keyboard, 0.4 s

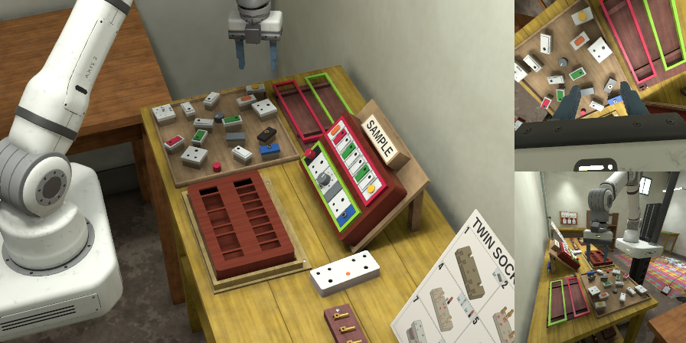R -59 1049 1583, -1 100 -1, 99 1 -14, 59. Base. Camera 1225, -4 65 76, 100 6 0

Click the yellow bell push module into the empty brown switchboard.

> a12 f75 w91 q13
